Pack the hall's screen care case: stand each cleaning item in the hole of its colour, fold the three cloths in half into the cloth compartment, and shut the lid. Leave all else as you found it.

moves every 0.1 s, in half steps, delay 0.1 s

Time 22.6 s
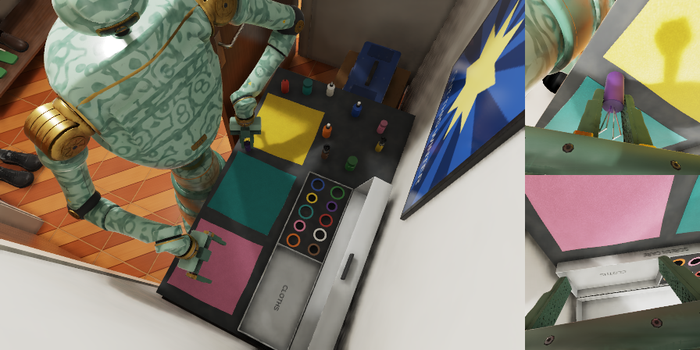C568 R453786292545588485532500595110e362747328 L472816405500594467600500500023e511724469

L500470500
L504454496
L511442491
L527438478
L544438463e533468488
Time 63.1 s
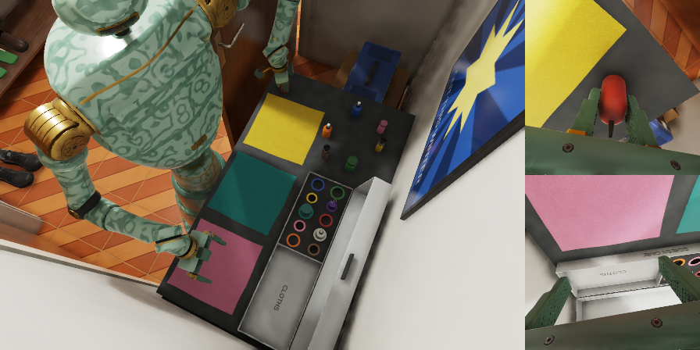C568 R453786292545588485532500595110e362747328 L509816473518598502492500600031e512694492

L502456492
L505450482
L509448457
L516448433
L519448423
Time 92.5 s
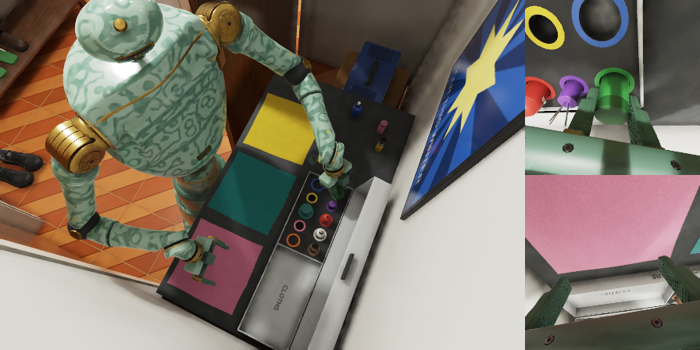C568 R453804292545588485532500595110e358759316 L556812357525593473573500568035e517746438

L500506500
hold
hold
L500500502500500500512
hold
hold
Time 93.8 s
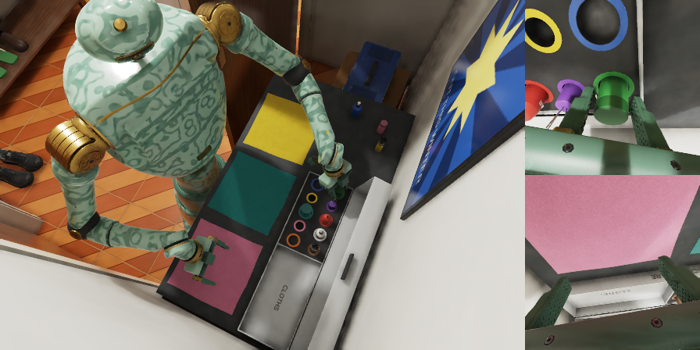C568 R453804292545588485532500595110e358759316 L556813357525593473574500568047e516746438

L500460500
L500448502
L499436514
L494434530
L490452559500496502500
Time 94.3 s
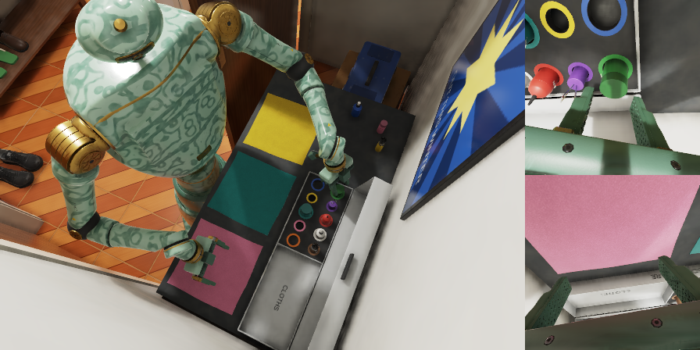C568 R453804292545588485532500595110e358759316 L555801358525593473573500568047e519744442

L487474583500492502500
L486490593502488502500
L484500595502486502500e497464584
L484502597502484502500
L484502599502484504500
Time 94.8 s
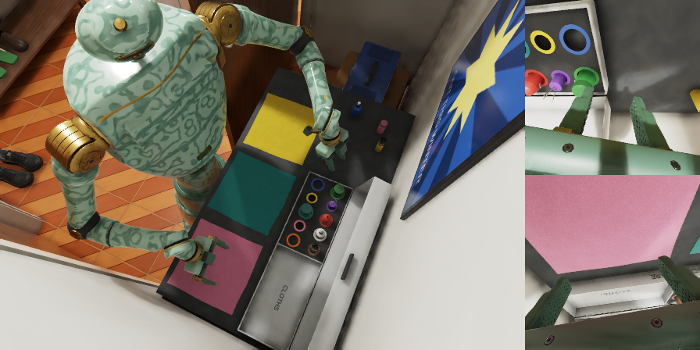C568 R453804292545588485532500595110e358759316 L552794380527593475567500574047e520736463

L484500599502484504500
L484500597502484502500
L484502593502484502500
L485504589502484502500
L489514575502488502500
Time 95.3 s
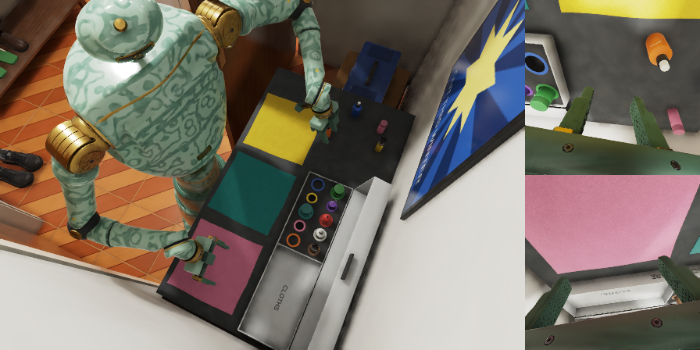C568 R453804292545588485532500595110e358759316 L547794406529594481555500583047e517720484

L490526559500494502500
L493532545
L496532532
L495524520
L497516514
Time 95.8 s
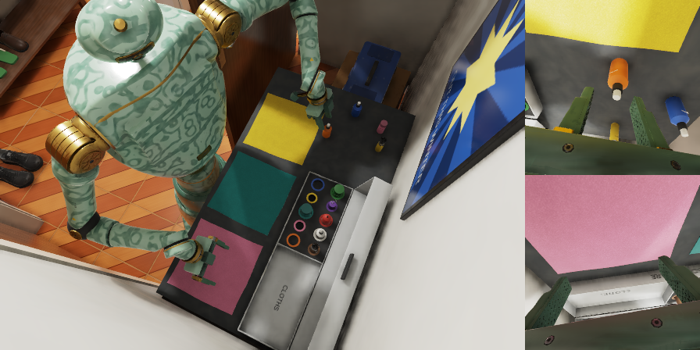C568 R453804292545588485532500595110e358759316 L545801421529594483550500586047e515710490

L498508508
hold
hold
hold
L502506498500500500511
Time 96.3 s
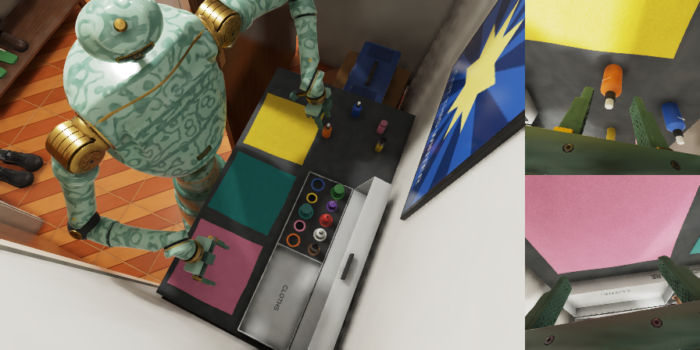C568 R453804292545588485532500595110e358759316 L545803423529594483551500586047e515710491

L504512496
L508518494
L509524491
L511528491
L511530491
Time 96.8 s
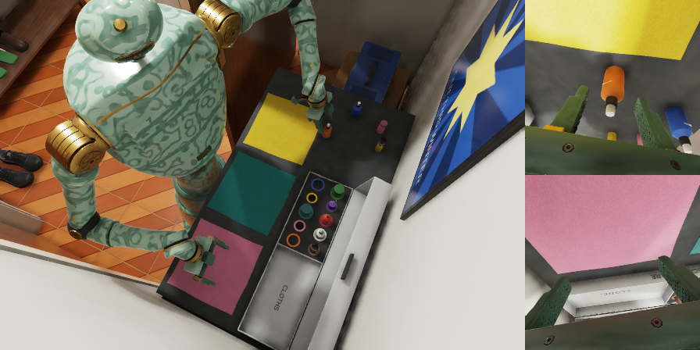C568 R453804292545588485532500595110e358759316 L546808422528594483551500586058e514715489

L509530491
L510524493
L508518496502498498500
L506514498
L502508500500500500500
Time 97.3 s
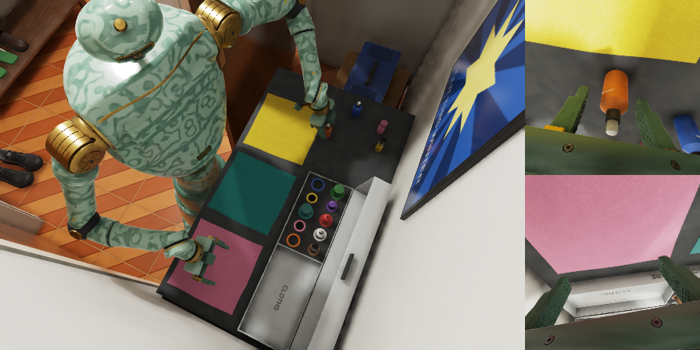C568 R453804292545588485532500595110e358759316 L549815420529594484550499587058e513723486

L500502500
hold
hold
L500498500500500500496
hold
L500500500500500500496
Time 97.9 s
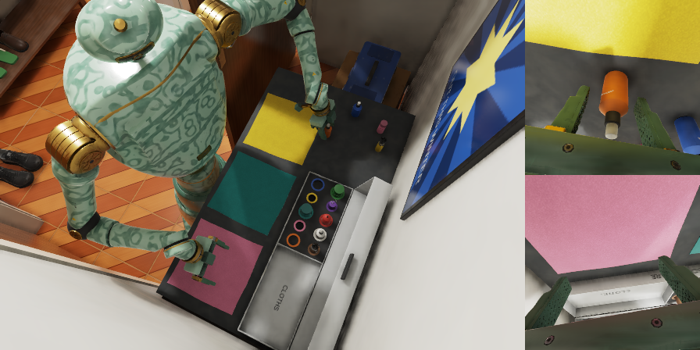C568 R453804292545588485532500595110e358759316 L549816420529594484550500587054e513724486

hold
L498500500500500500496
hold
L500498500500500500496
hold
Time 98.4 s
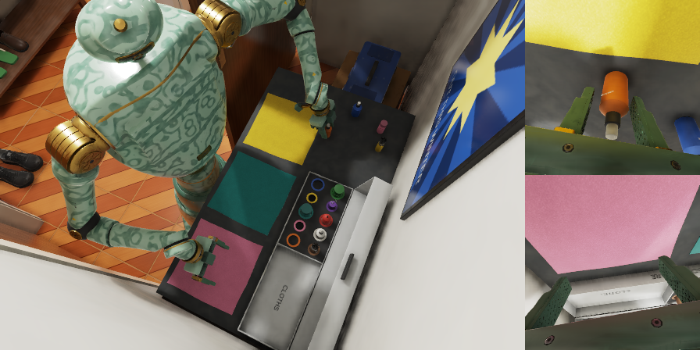C568 R453804292545588485532500595110e358759316 L549816420529594484550500587046e513724486

L500500500500500500496
hold
L500500500500500500496
hold
L500498500500500500496
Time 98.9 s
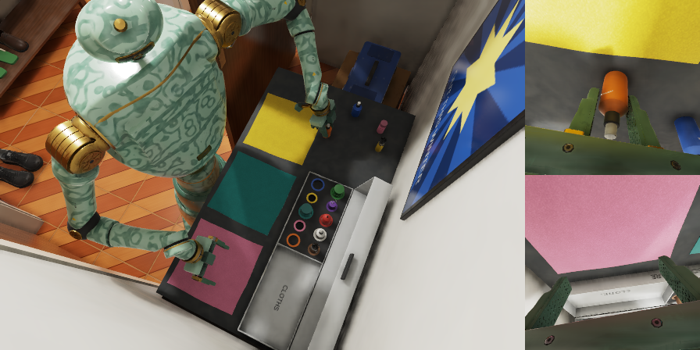C568 R453804292545588485532500595110e358759316 L549816420529594484550500587034e513724486

hold
L500498500500500500496
hold
L498500500500500500496
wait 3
L500484500
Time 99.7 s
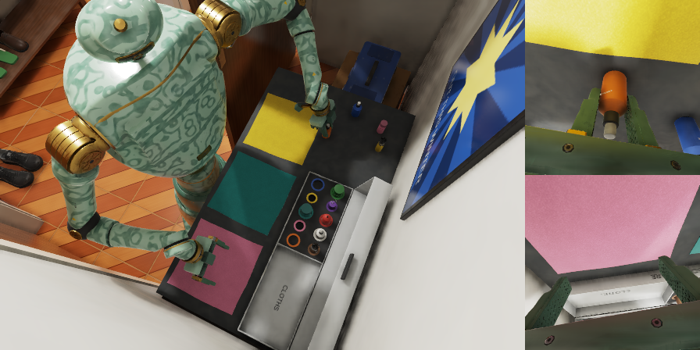C568 R453804292545588485532500595110e358759316 L549816420529594484550500587031e513724486

L500468500
L498452496
L497438488
L490428469
L483428447
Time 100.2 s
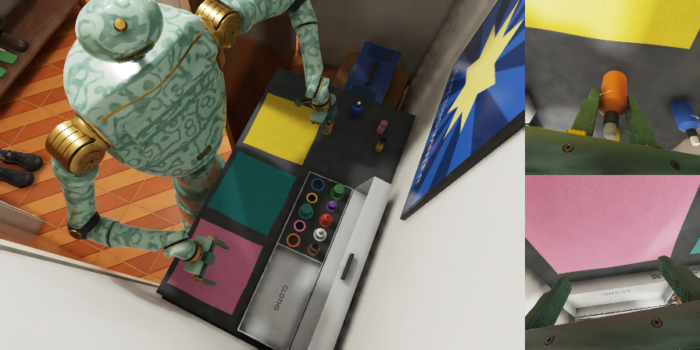C568 R453804292545588485532500595110e358759316 L549804418529594484550500587031e515718488

L478446429500504500500
L473466416500506500500
L468484408500508500500
L468496404500510500500
L468500400498512500500
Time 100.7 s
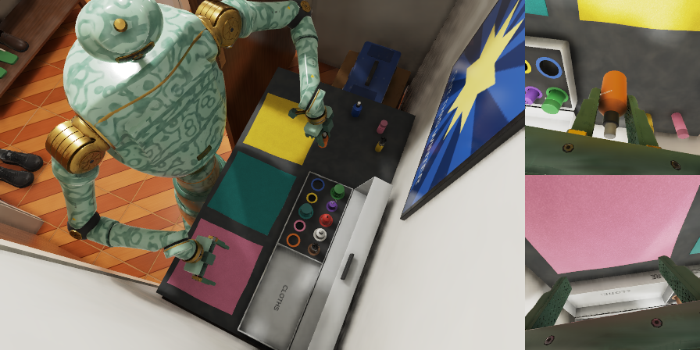C568 R453804292545588485532500595110e358759316 L542793396528594483554499584031e517727479

L466498400498512500500
L466498402500510500500
L466500402500510500500
L466500402500510498500
L466498404498510498500
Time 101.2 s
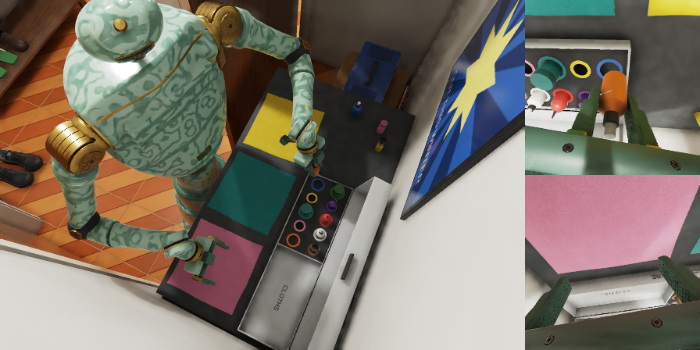C568 R453804292545588485532500595110e358759316 L532793366526594480563499577031e516745449

L466498404498510500500
L466498402498510500500
L468498402500510500500
L466498404500512500500
L466498404498512500500
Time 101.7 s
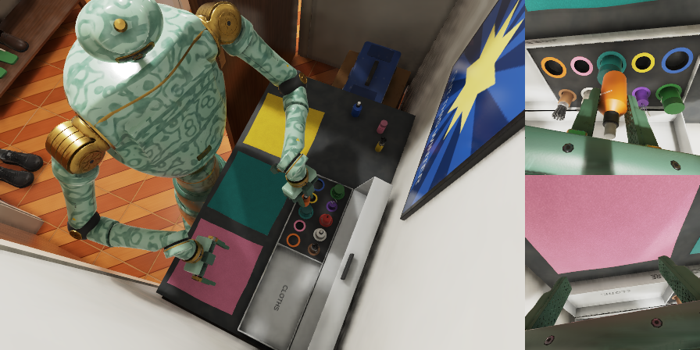C568 R453804292545588485532500595110e358759316 L524793341524594477570499572031e513749428

L468500406498510500500
L468502410498510500500
L473506422498508500500
L481520445498506500500
L490536471
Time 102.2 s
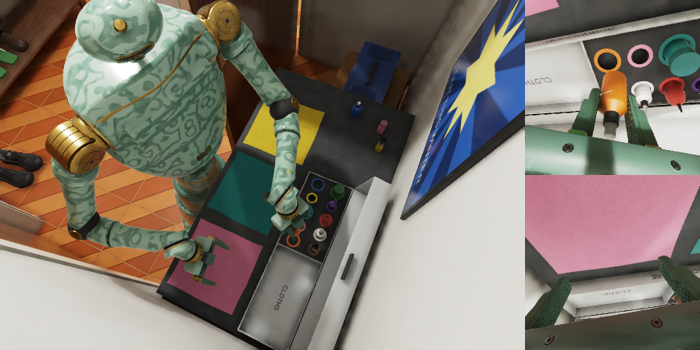C568 R453804292545588485532500595110e358759316 L516795317522594475576499565031e506747404

L497544490
L500542500
L500534504
L500522504
L500510502
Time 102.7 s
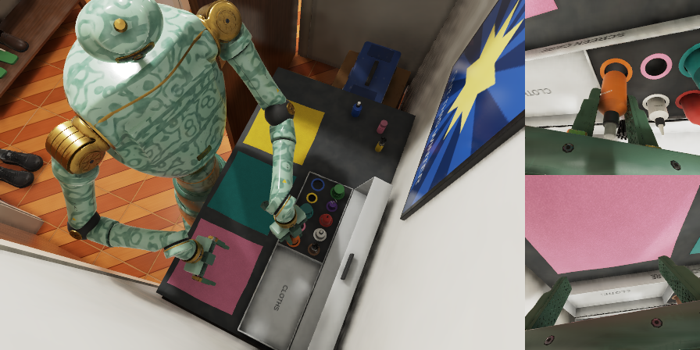C568 R453804292545588485532500595110e358759316 L515805314522594475577500564031e502747400

hold
hold
L500502502
L500504502
L500506500
L500508500
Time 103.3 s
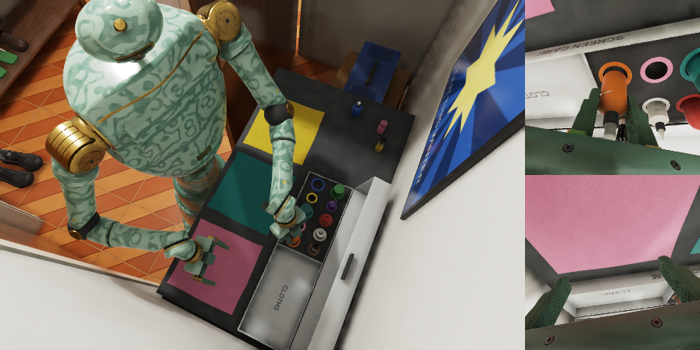C568 R453804292545588485532500595110e358759316 L515806314522594474577500564031e502747401

L500508500
L500506502
L498506502
L498508500
L500510500
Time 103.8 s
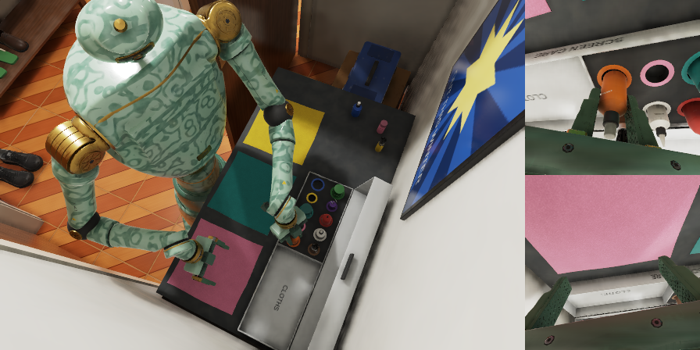C568 R453804292545588485532500595110e358759316 L515809315522594474577500564031e501748400

L500510500
L500512500
L500512500e502498498
L500510502e504498500
L500508502
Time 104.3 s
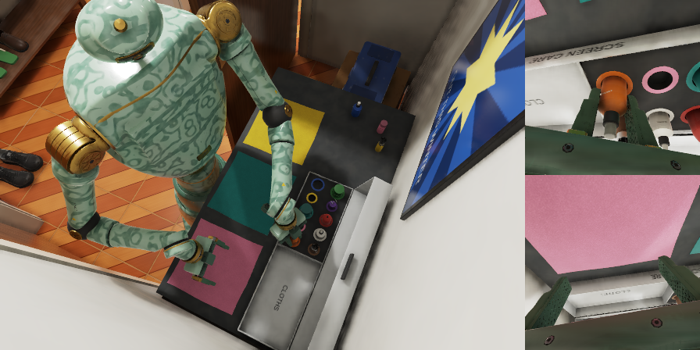C568 R453804292545588485532500595110e358759316 L515812314522594474577500564031e501748400

L500506500
L500504500
L500502500
hold
hold
